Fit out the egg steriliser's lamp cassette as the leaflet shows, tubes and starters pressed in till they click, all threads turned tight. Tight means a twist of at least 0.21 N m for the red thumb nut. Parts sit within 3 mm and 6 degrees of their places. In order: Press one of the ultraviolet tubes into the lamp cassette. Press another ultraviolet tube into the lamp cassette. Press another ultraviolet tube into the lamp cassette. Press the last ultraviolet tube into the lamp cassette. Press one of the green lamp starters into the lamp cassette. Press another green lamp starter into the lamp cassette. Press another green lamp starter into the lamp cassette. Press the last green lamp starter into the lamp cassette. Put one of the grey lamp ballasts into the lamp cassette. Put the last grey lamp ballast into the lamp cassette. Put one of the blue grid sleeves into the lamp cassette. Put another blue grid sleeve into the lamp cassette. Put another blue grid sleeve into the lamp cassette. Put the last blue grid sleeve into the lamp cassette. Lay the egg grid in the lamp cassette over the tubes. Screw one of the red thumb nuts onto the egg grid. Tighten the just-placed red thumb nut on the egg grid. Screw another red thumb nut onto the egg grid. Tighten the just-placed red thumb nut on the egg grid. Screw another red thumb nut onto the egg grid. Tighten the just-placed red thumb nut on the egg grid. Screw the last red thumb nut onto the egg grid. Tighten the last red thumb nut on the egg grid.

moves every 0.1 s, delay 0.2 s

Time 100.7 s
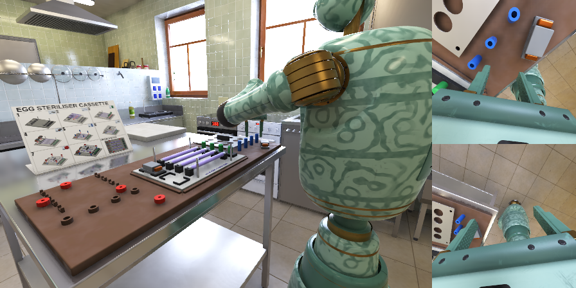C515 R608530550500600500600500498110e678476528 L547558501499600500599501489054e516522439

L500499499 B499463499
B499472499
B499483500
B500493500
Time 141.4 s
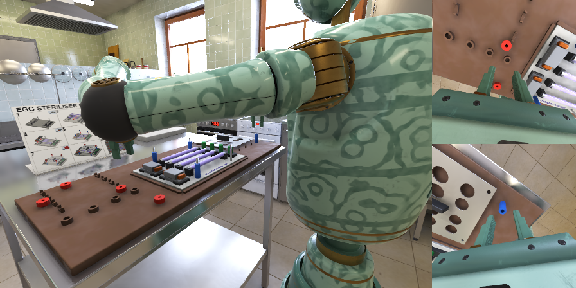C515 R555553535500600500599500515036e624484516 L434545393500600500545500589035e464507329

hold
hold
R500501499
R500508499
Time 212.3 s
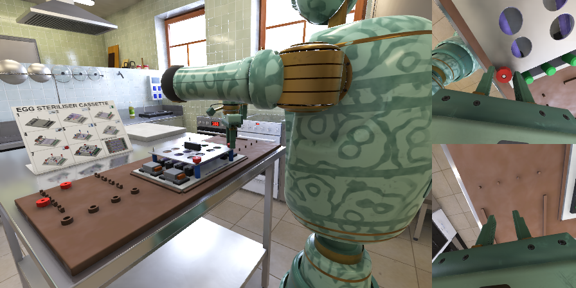C515 R534542529500600500440500420034e607484518 L514556454499600500467500594037e478496392

L500499499500439500500
L500499499500442500500
L500500500500464500500
L500499500500486500500
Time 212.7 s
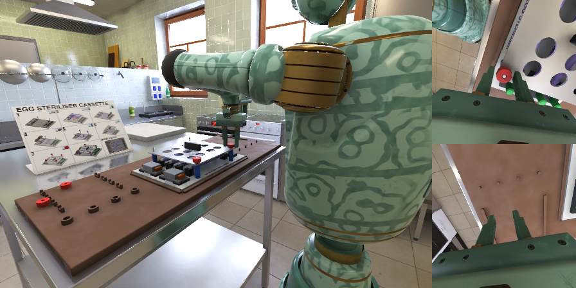C515 R534542529500600500440500420034e607484518 L514556454499600500403499524037e480484393

hold
hold
L501500499500522500463
L501500499500544500500
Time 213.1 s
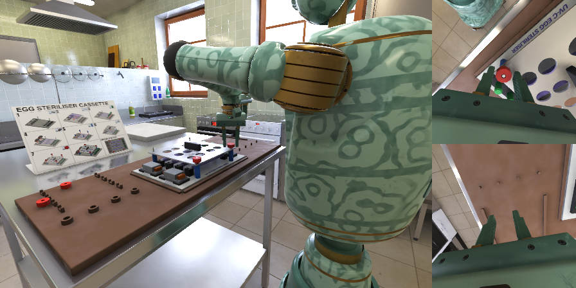C515 R534542529500600500440500420034e607484518 L514556454499600500400499502037e480483393

L501501499500555500500
L501500500500556500500
L501500500500555499500
L501500499500555500500
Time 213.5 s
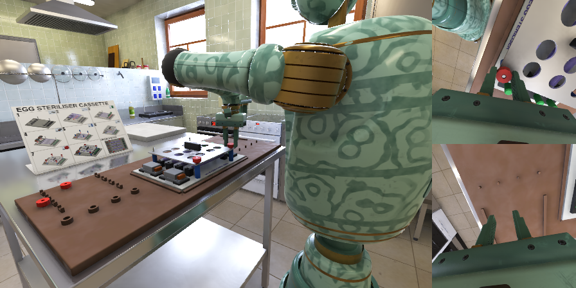C515 R534542529500600500440500420034e607484518 L514556454499600500413499549029e479488393

L501500499500556500500
L501500499500556500500
L501500499500556500500e501523500
L501500499500555500500
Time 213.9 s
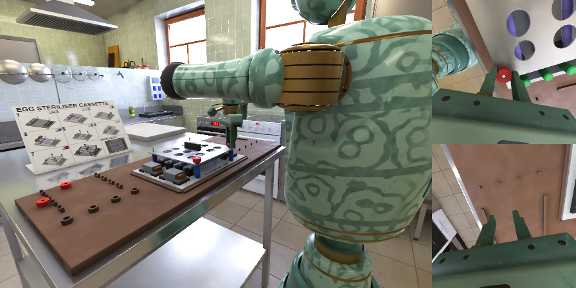C515 R534542529500600500440500420034e607484518 L513556454499600500474499597029e478496392

L501500499499555500500
L501500499499555500500
L501500498500555500500
L501500498500554500500
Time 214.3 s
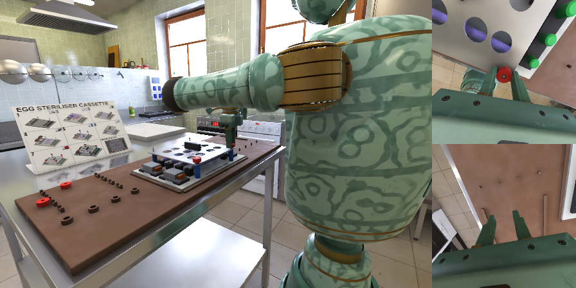C515 R534542529500600500439500420034e607484518 L513557454499600500559500581029e478506391

L501500498499547500500e505518501
L500499499500487500500
hold
hold
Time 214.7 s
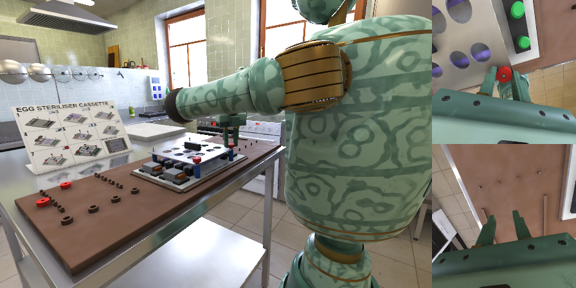C515 R534542529500600500440500420034e607484518 L514557454500600500595500531029e479511391

hold
hold
L499499500501503500500
L499499500501507500500
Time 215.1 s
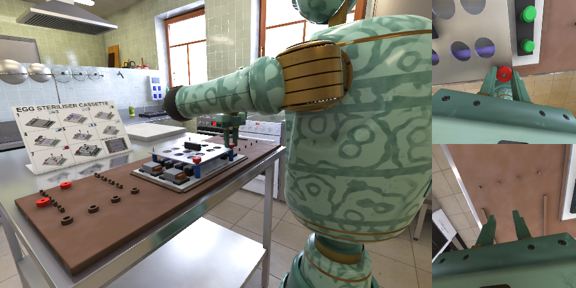C515 R534542528500600500440500420034e607484518 L514557454500600500584500554028e479509391

L499499500501509500500
L499499500500507500500
L499499500500504500500
hold
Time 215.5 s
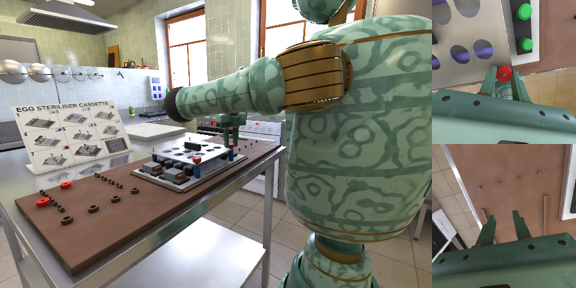C515 R535542528500600500440500420034e607484518 L514557454500600500589500546028e479510391

hold
L499499500501505500500
L499499500501509500500
L500499500500509500500
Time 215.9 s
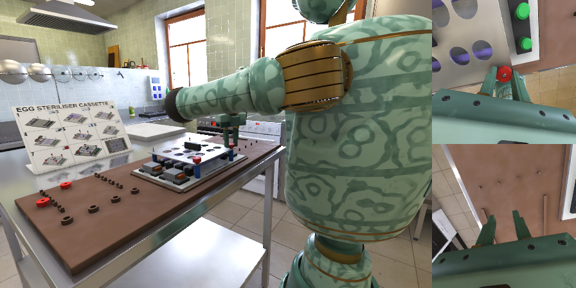C515 R535542529500600500440500420034e607484518 L514557454500600500590500544028e479510391

L500499499500507500500
hold
L500499499500502501500
hold
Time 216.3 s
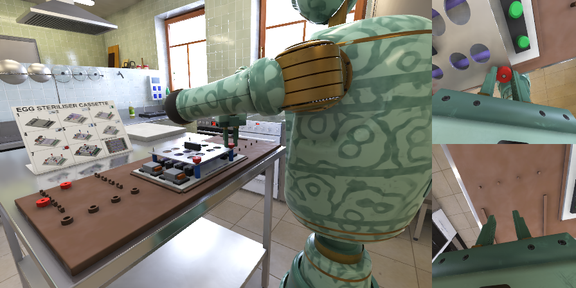C515 R534542529500600500440500420034e607484518 L514557454500600501594500534028e479511391

hold
hold
L500499499500500500500
hold
L499499498
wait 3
L499499498500507500500
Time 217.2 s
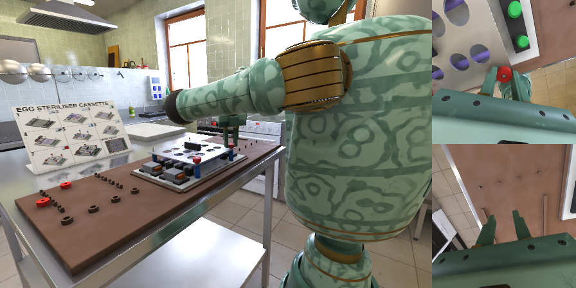C515 R535542529500600500439500420034e607484518 L514557454500600501595500533028e479511391

L499499498500513500500
L499499499500515500500
L499499499500513500500
hold
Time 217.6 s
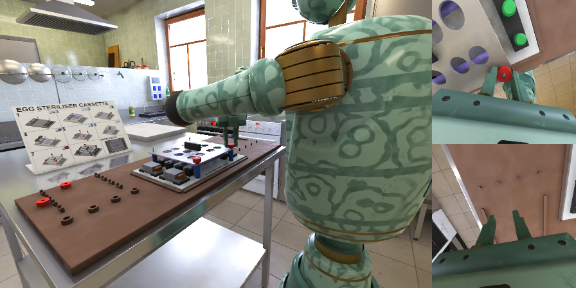C515 R535542529500600500440500420034e607484518 L514557454500600501598500522027e479512391

L499499499500504500500
hold
hold
L499499499500501501517
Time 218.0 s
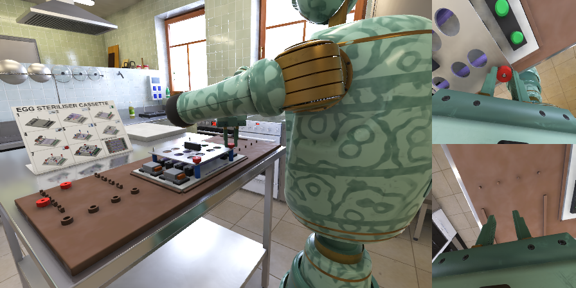C515 R535542529500600500440500420034e607484518 L514557454500600501599500513027e479513391

L499498499
L499497499
L499494499
L499485498500500500500
L497478496500499500500
L489479488500494500500
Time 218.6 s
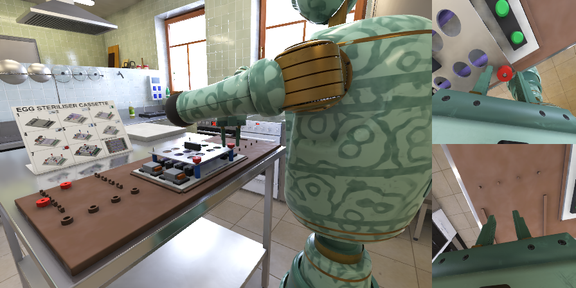C515 R534542529500600500440500420034e607484518 L513556453499600501599500513044e479512391

L479483477500489500500
L467489466500483500500
L459493458499479500500
L456497454499476500500
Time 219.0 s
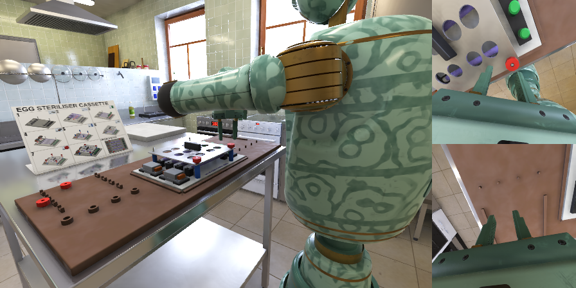C515 R535542529500600500440500420034e607484518 L509548449499600501598500521044e474505386

L455498453500474500500e478496443
L455500453500472500500
L455502453499471499500
L455503453499470499500
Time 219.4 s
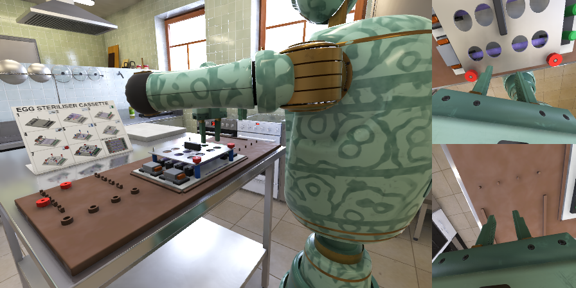C515 R534542529500600500440500420034e607484518 L492546430499600501586500551044e464502364

L455503453499470500500
L455504453499469500500
L455504454499469500500
L454505453499468500500
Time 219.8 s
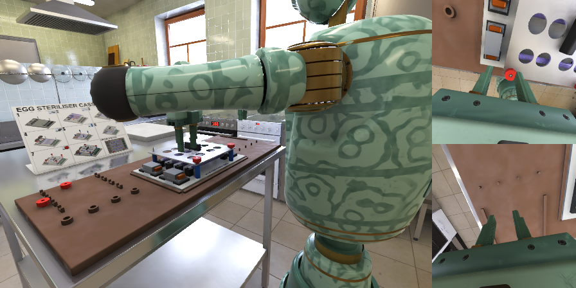C515 R534542528500600500440500420034e607484518 L475547410500600501557499582044e462501339

L455505454500468500500
L455505454500468501500
L456505454499469501500
L456506454499469500500
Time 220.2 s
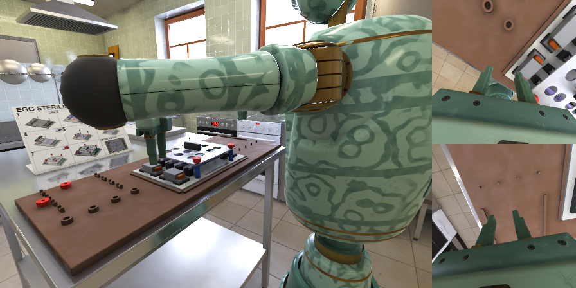C515 R534542528500600500440500420034e607484518 L457549390500600501515499599044e466500318

L456506454500469500500
L455506454500469500500
L455507454500470501500
L456508455499471501500
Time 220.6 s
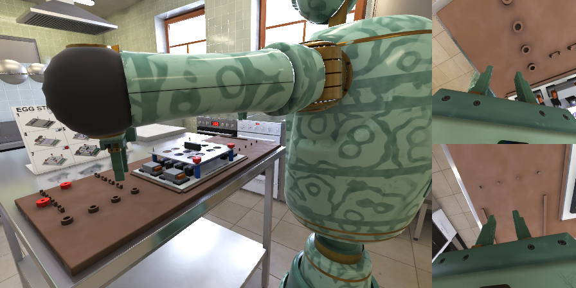C515 R534542528500600500440500420034e607484518 L439551370500600501470499595044e472500306

L456507455499473500500
L455508455500474500500
L456509455500475501500
L457509456500476501500
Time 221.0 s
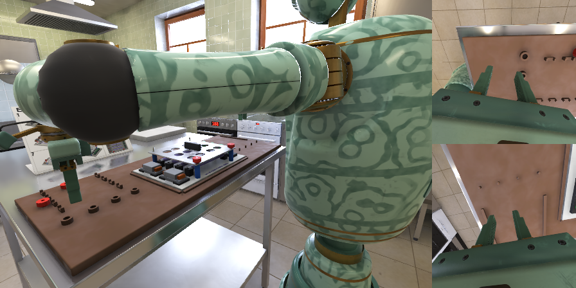C515 R534542528500600500440500420034e607484518 L421554350500600501433500575044e474500301

L459509460500479501500
L467508469499484501500
L477506478499490501500
L489502489499495501500
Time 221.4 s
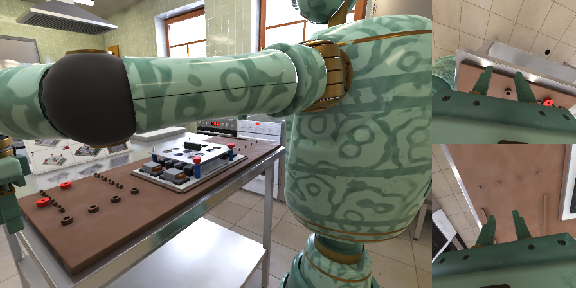C515 R534542528500600501440500420034e607484518 L404558331500600502412499548044e472502306

L496500497
hold
hold
hold
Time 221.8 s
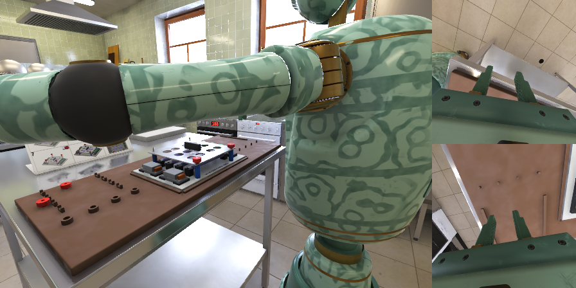C515 R534542528500600501440500420034e607484518 L399560325500600501408500538044e469503310

hold
L501500501
L501500502
hold
